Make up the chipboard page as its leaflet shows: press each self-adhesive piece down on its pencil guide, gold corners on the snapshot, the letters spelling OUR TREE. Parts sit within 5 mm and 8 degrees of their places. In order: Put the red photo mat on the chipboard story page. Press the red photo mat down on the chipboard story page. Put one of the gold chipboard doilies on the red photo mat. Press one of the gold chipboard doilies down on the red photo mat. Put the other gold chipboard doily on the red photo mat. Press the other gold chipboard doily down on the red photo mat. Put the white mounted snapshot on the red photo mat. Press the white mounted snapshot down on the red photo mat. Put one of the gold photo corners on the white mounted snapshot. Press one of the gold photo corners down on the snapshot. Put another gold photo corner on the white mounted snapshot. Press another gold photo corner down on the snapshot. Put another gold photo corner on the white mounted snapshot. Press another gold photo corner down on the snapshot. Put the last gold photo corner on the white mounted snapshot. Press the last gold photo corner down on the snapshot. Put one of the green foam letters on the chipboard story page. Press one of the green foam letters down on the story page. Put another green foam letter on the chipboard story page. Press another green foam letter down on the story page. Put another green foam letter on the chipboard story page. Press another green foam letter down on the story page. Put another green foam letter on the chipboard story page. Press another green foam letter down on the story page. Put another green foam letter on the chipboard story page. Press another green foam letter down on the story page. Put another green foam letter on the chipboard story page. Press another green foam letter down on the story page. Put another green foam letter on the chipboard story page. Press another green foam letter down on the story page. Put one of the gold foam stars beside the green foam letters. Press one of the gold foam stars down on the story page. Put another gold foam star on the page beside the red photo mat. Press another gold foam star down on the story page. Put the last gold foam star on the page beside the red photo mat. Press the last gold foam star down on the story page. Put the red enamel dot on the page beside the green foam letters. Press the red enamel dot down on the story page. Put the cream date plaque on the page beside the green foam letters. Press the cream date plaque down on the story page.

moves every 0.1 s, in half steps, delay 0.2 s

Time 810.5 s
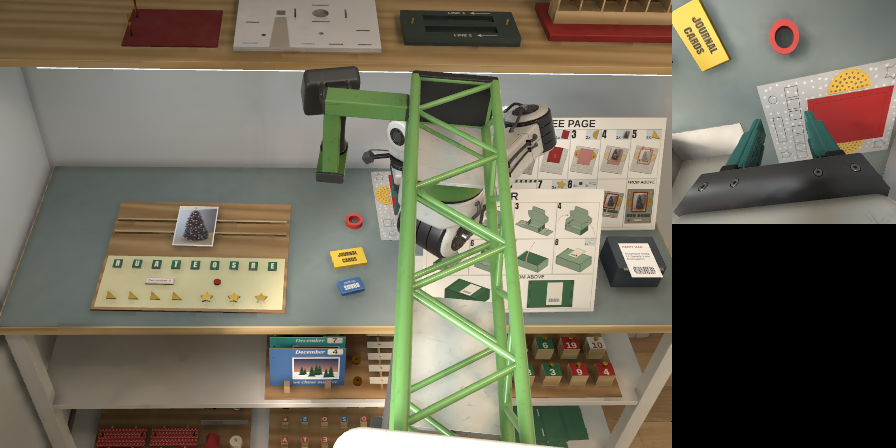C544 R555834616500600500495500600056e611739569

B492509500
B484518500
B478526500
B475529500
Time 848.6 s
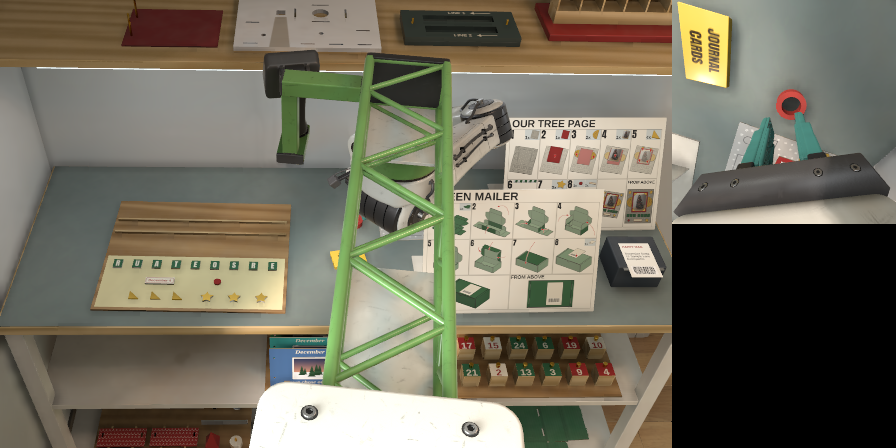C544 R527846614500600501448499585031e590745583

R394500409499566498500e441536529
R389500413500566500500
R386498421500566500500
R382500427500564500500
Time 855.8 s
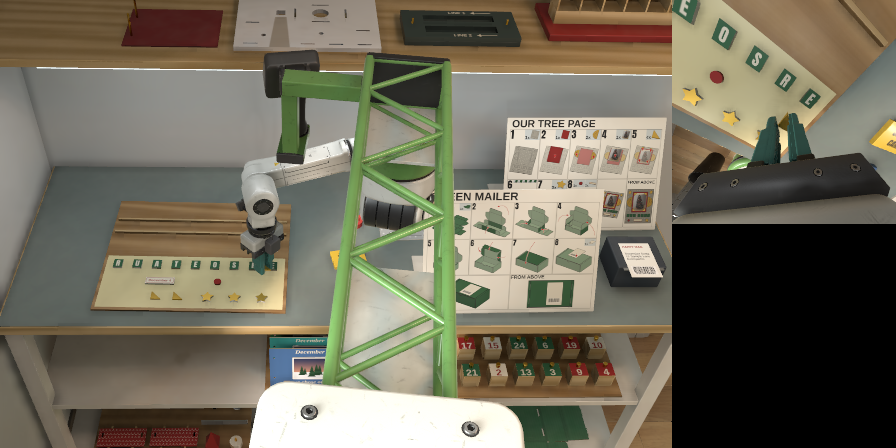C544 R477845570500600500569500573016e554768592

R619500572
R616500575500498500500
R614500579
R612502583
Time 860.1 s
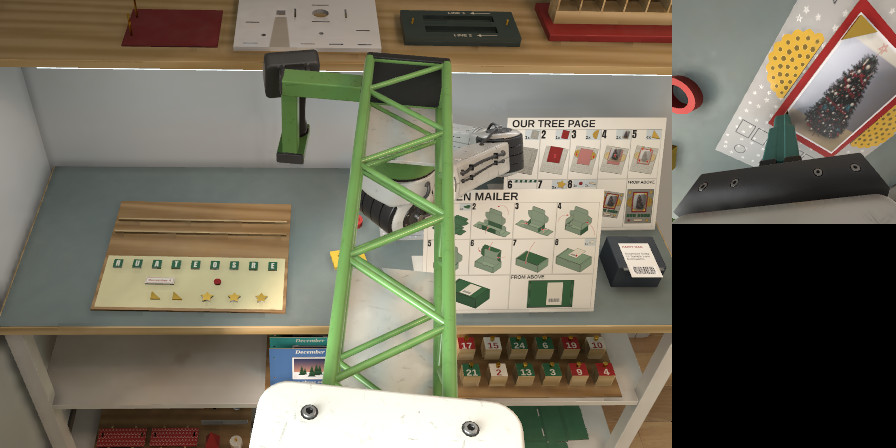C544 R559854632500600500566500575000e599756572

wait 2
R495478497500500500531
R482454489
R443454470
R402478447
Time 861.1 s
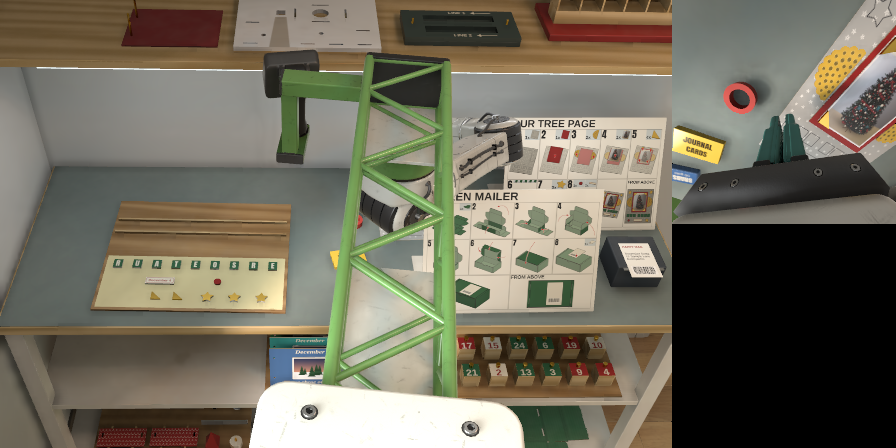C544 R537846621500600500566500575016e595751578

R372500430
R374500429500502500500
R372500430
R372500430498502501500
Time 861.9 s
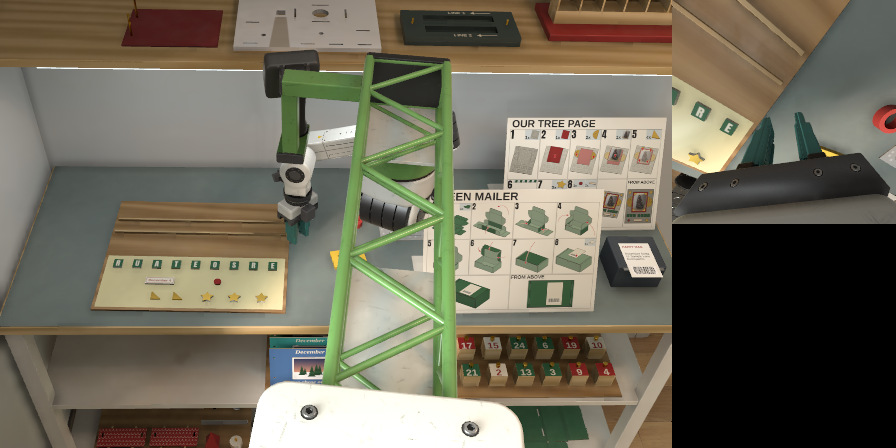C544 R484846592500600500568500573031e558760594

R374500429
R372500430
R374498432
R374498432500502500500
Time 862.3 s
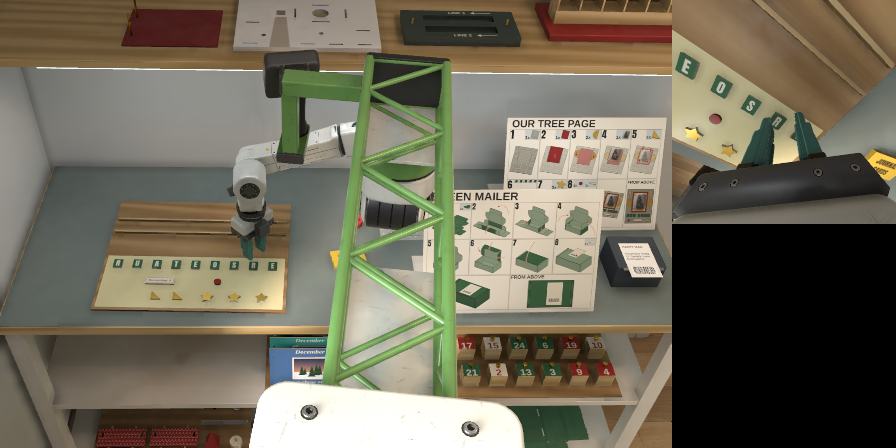C544 R457847578500600500569500572031e530765595

R375500430
R374500429501502502500
R375500430
R380500436500502503500
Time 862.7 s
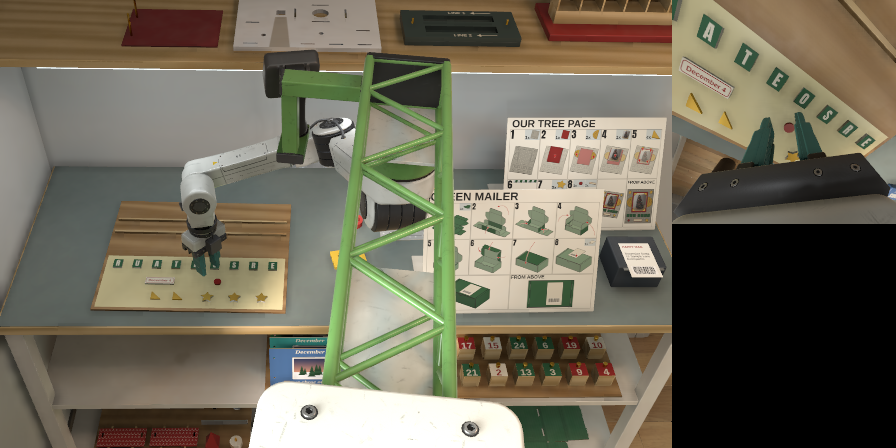C544 R430847564501600500570499572031e502767587

R405506450
R435510466
R467508483
hold
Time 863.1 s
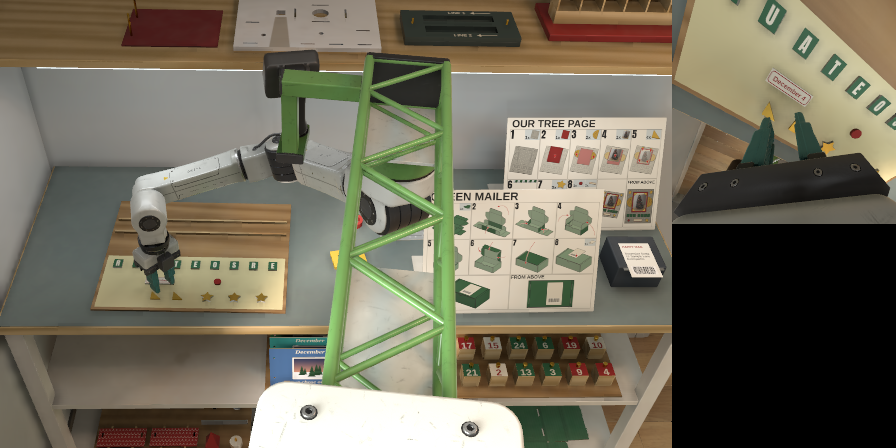C544 R407847551500600500571500571031e482767574

hold
R501498502500500500500
hold
hold
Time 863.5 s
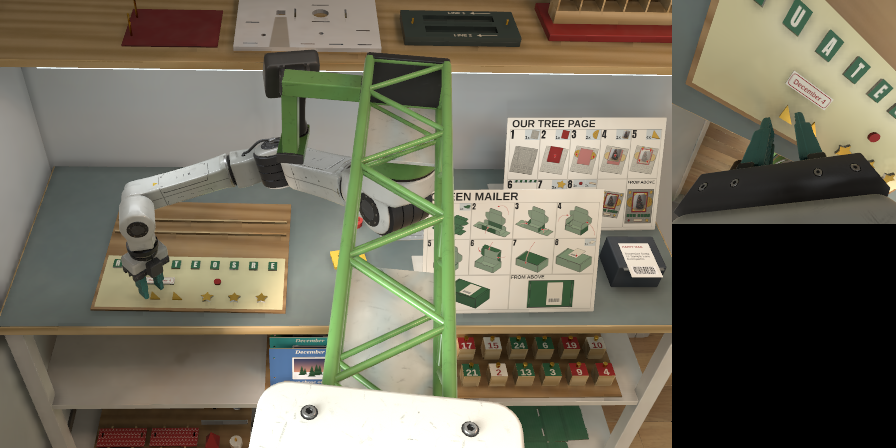C544 R405848550500600500571500571031e481767573

R500514500
R498528501
R500532500
R501522502
R501512502
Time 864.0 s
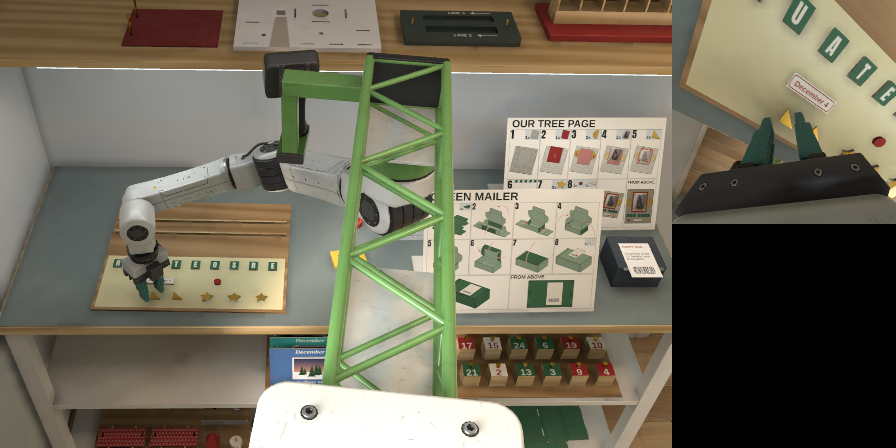C544 R405853550500600500571500571031e480770572

R500504500
hold
R502500499500500500480
hold
R500498500
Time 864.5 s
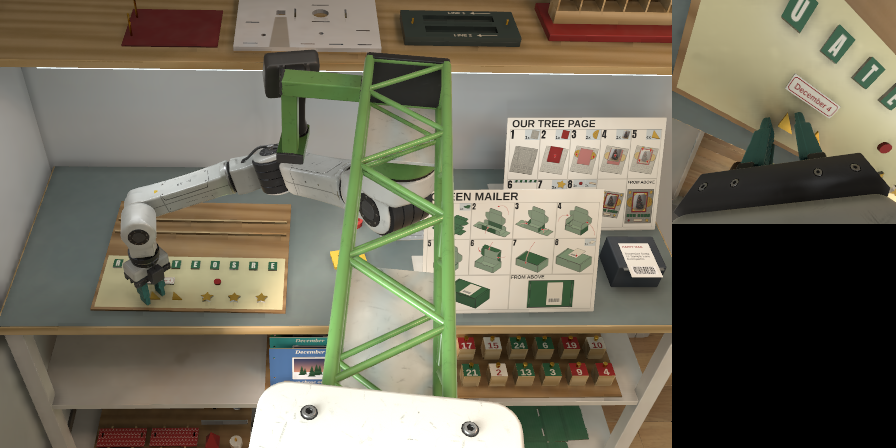C544 R405854550500600500571500571031e480770571

hold
hold
hold
hold
hold
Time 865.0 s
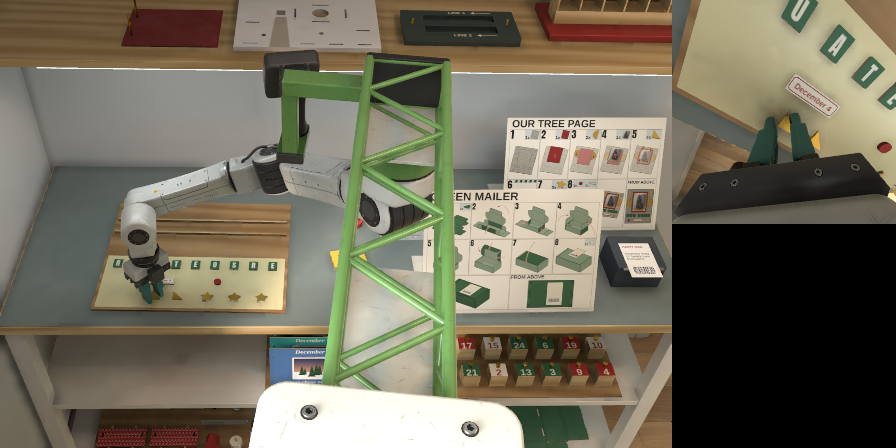C544 R405854550500600500571500571016e480770571

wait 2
R500480500
R507462502
R541460520e542490540
R579472540
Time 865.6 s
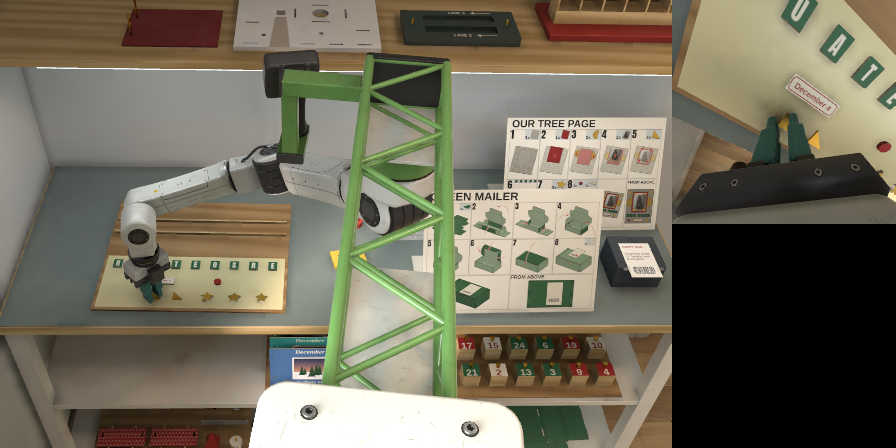C544 R405852550500600500571500571016e481768573

R609486554
R621494559
R628500561
R627500563
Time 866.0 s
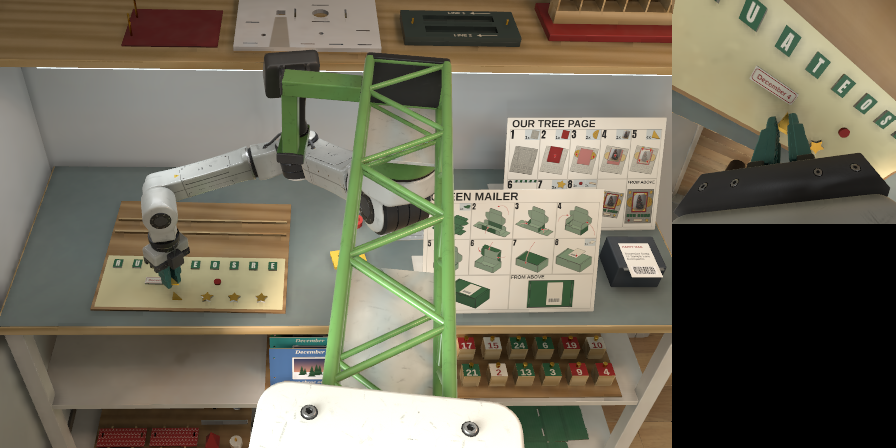C544 R422847559500600500571500571016e502768586

R627500563
R627500563
R628500561
R628500561
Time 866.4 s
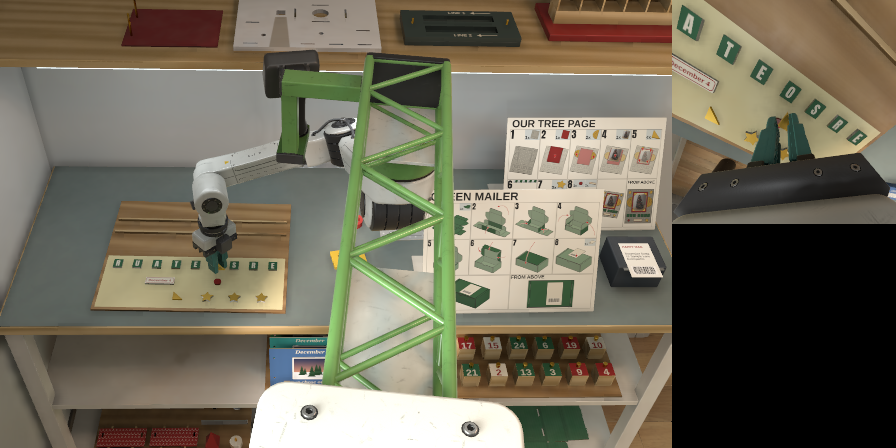C544 R449847572500600500571500571016e529766594

R627498563500498500500
R626498561500492500500
R626500561500480500500
R626500561500468500500
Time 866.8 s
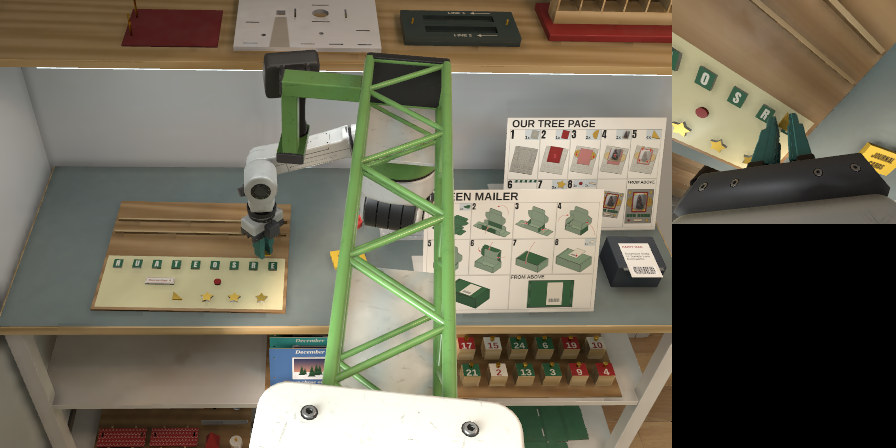C544 R476847584500600500570500572016e557761594

R627500563500458500500
R627498563500448500500
R628500561500440500500e588460462
R627500560502438499500e578466460
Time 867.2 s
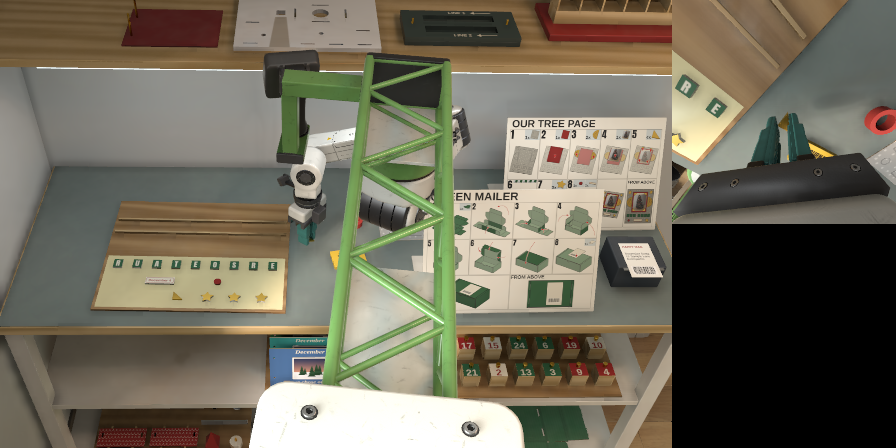C544 R503847597499600500550500587016e580752588

R626500561502436499500e572470458
R626498561500434500500
R628498561500434500500
R628500561500434500500
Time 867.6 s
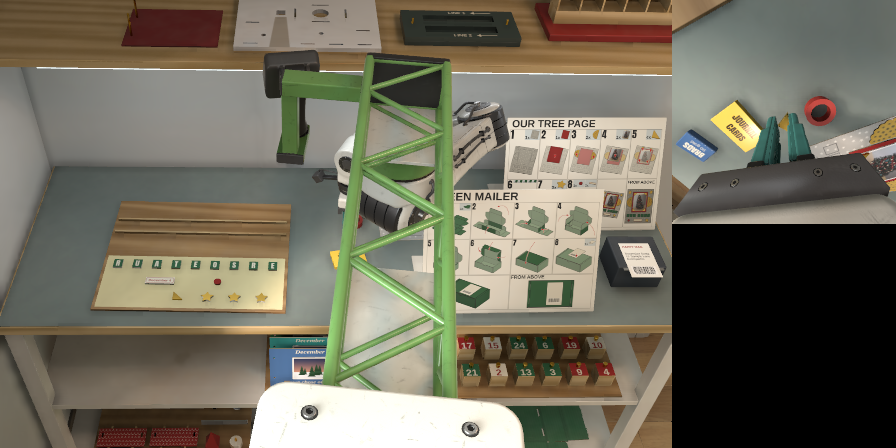C544 R530847610500600500507500600016e595745579

R626500561500432500500
R624500560500432500500
R624500560502434499500
R619502556502438499500
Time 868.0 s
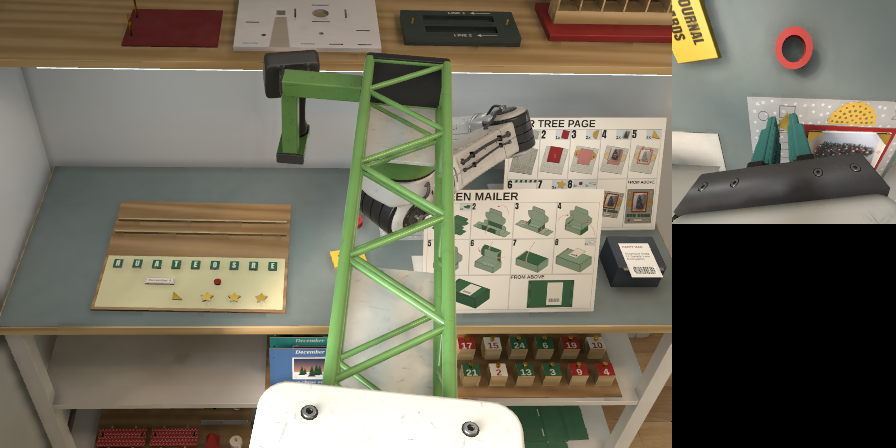C544 R557847622500600500460500592016e604743571

R593508544500450500500
R561512529500466500500
R530510514502482499500
hold
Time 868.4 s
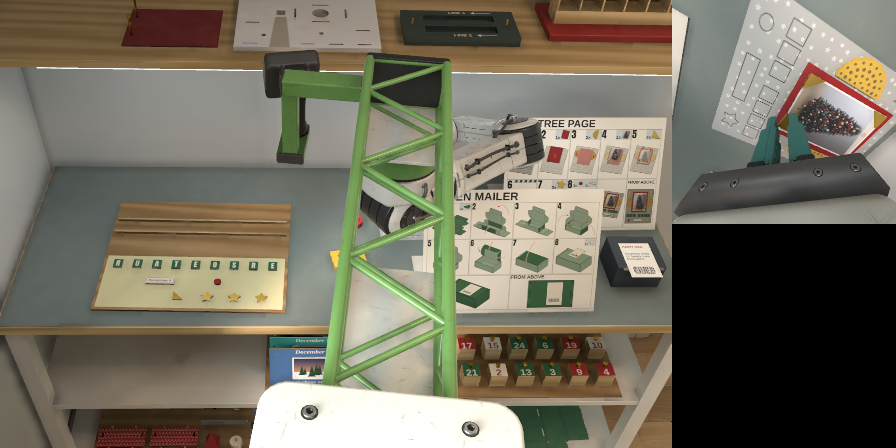C544 R579848633500600500428500570016e606748567

R500500500
hold
hold
hold
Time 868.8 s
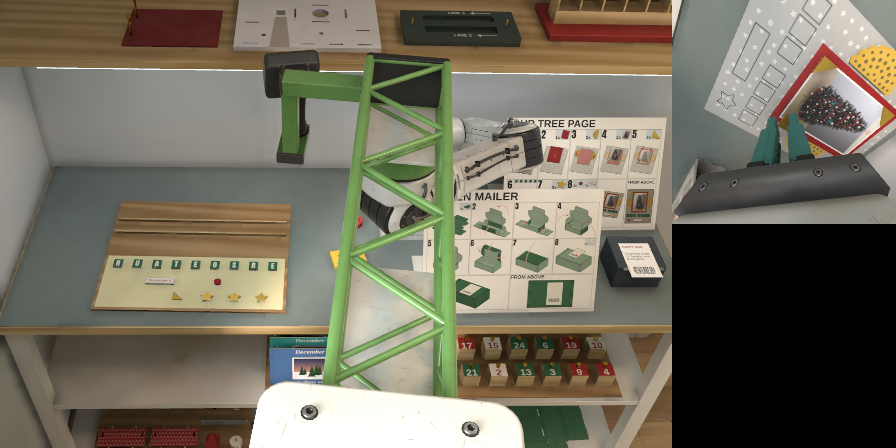C544 R581849634500600500425500566016e606748567

R500514500
R502526499
R500530497
R499520498500500500510
R500510500500500500506
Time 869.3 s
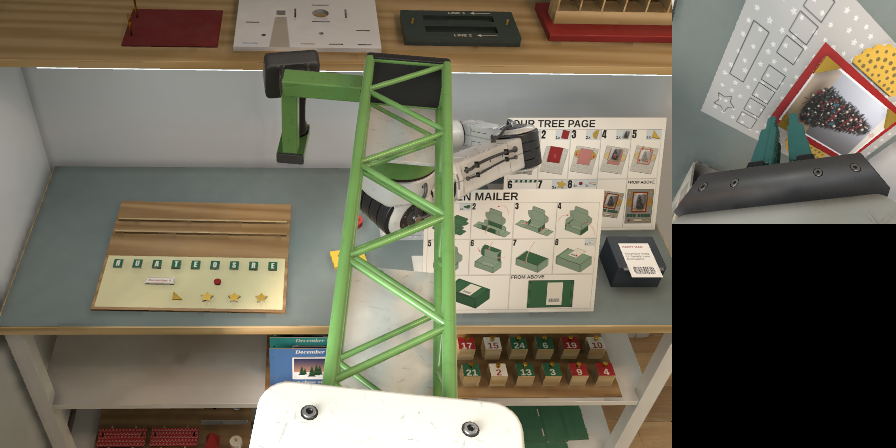C544 R581852633500600500425500566016e605751568

hold
hold
hold
hold
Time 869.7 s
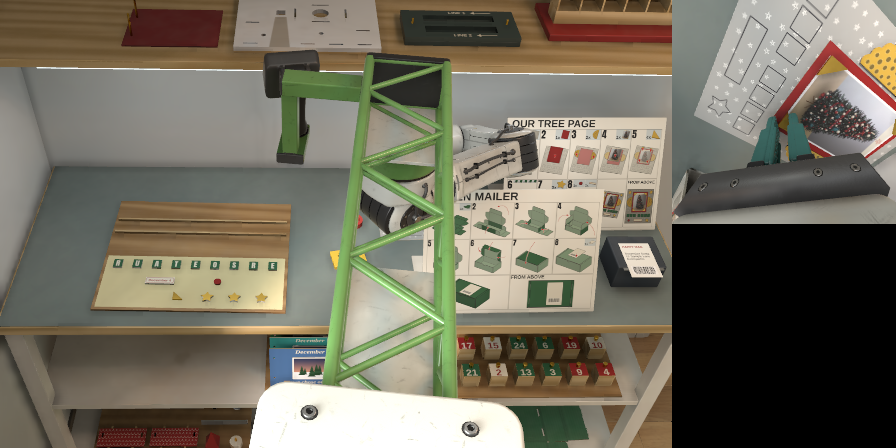C544 R581854633500600500425500566016e605752568

hold
hold
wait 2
R500494500
R500488500500500500478
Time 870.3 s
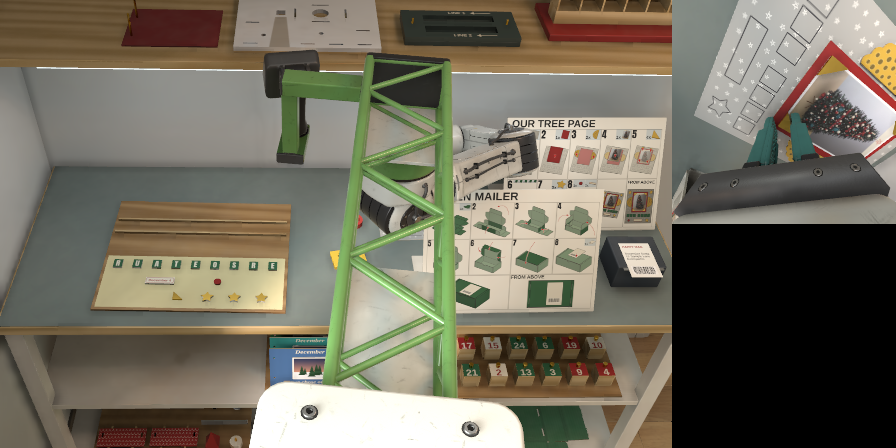C544 R581854633500600500425500566022e605752568

hold
R500496500
hold
hold
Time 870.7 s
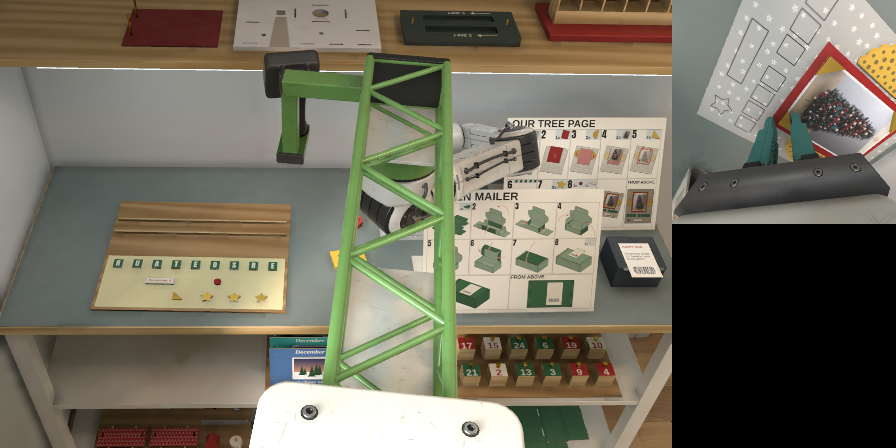C544 R581853633500600500425500566014e605751568

hold
R500500500
R500506500
R500514500
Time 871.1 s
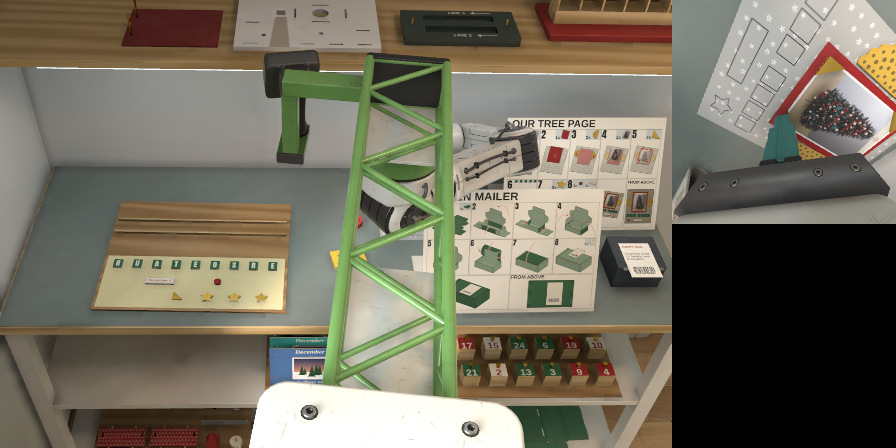C544 R581853633500600500425500566000e605751568

R500512500
hold
hold
R497480497
R487456490500502500531
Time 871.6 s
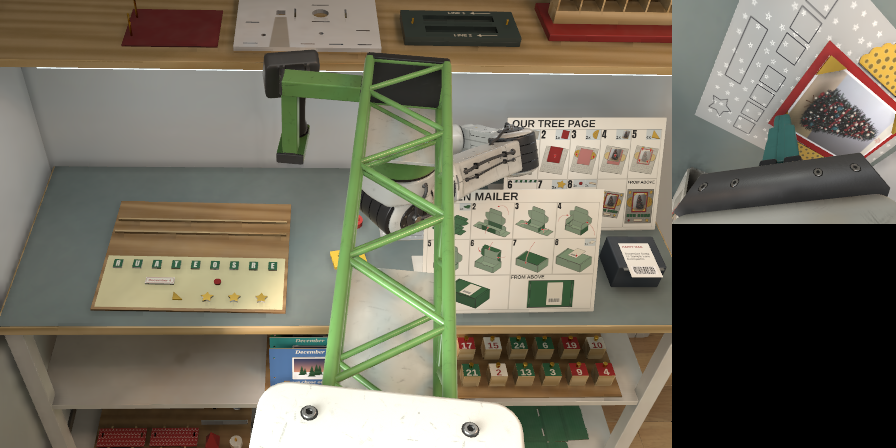C544 R581854634500600500425500566000e605752568

R452454468500510500500
R411474442500518500500
R388490427500526500500
R383496424500532500500
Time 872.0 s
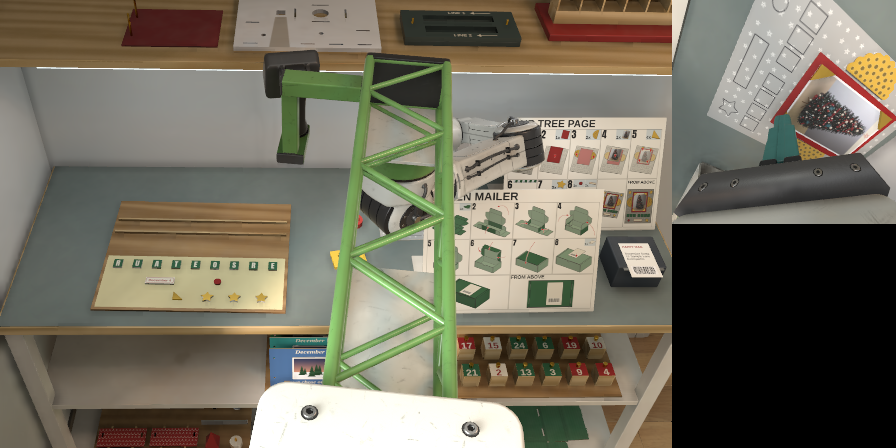C544 R574847629500600500428500570006e607744567

R380500424498536501500e478498524
R380500426498540501500
R378500428500540500500
R377498429500540500500
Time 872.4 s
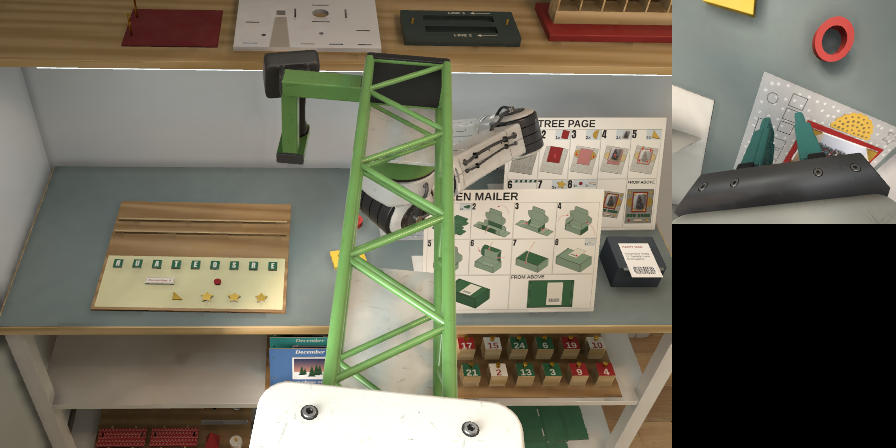C544 R550846614500600500446500584031e603742572

R375498430500540500500
R376500432498542501500
R375500433498542501500
R375500436500540500500e414552541
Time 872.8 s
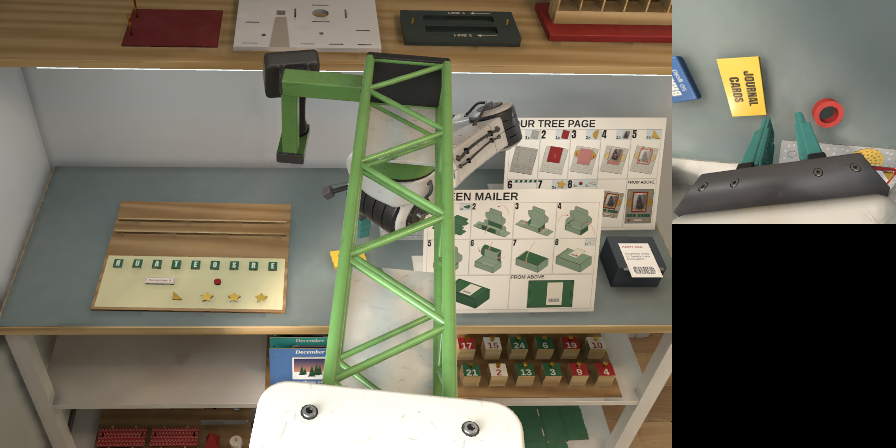C544 R523846599500600500472500596031e590747582

R375500436500540500500
R373500437500540500500
R373498437500540500500
R373498437500540500500
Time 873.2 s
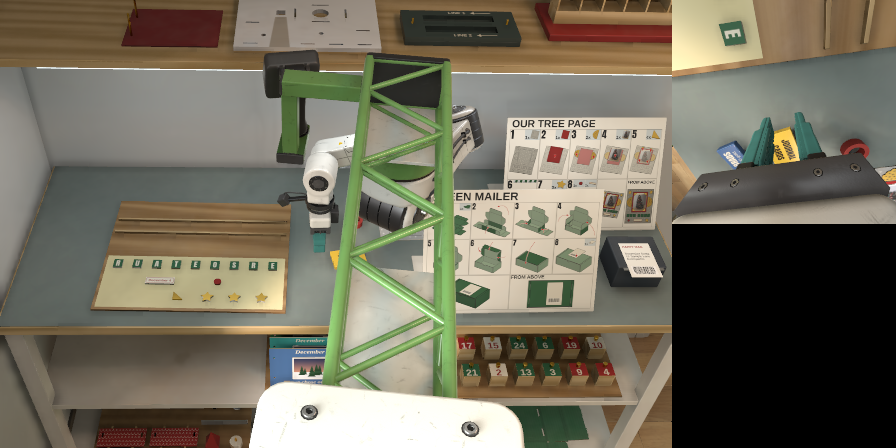C544 R497847586500600500501500600031e570758591

R373500440500540500500
R373500440500538500500
R373500440500538500500
R373498440501540502500
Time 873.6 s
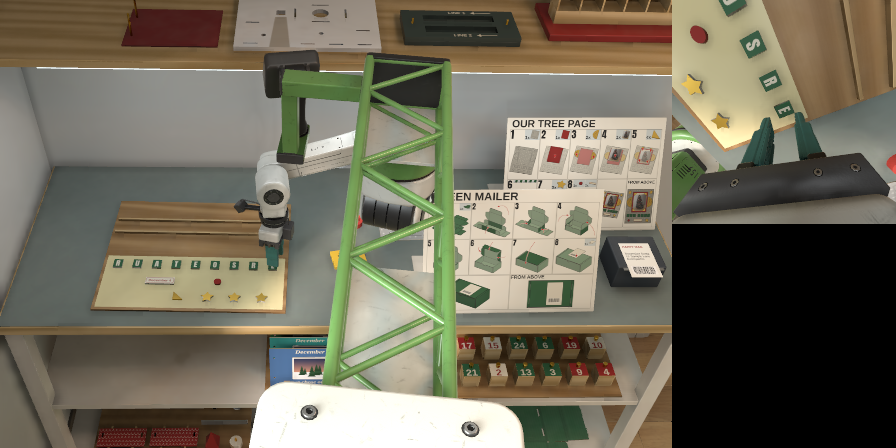C544 R470847573501600500529500596031e543768594

R371498441501538502500
R373500443500536500500
R374500444500534500500
R381500446501530502500
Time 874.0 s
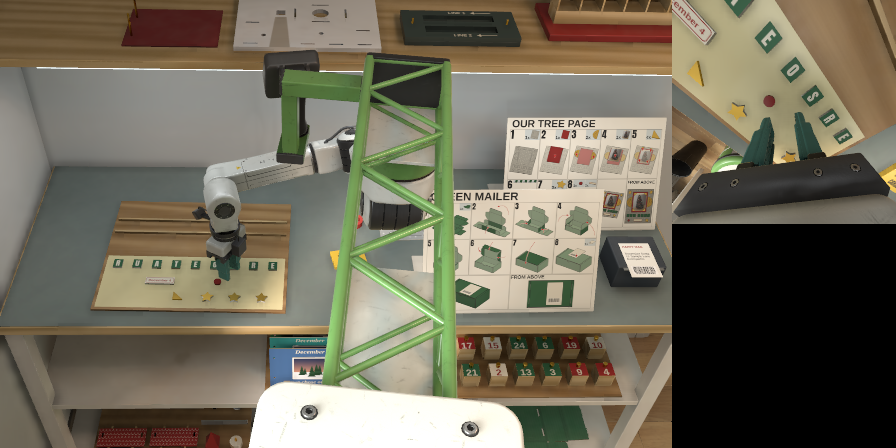C544 R443846561501600500554500584031e515773588

R406504457501522502500
R434510472501514502500e442510463
R467508489
R489502496
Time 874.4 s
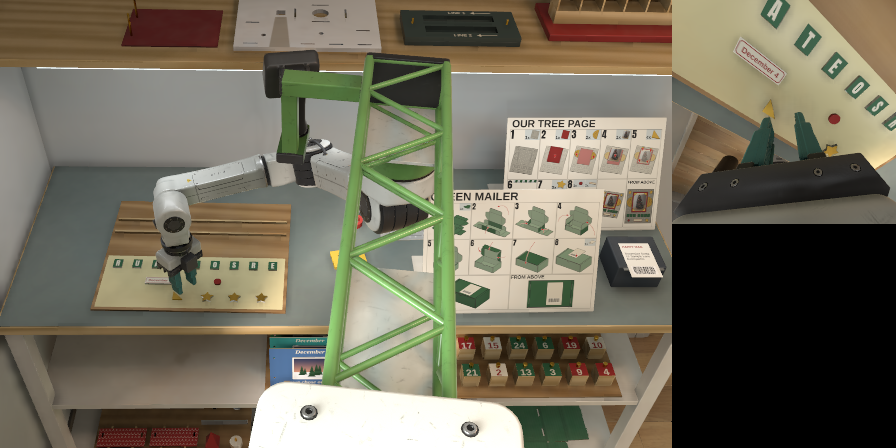C544 R421847551501600500569499572031e495775579

hold
hold
hold
hold
hold
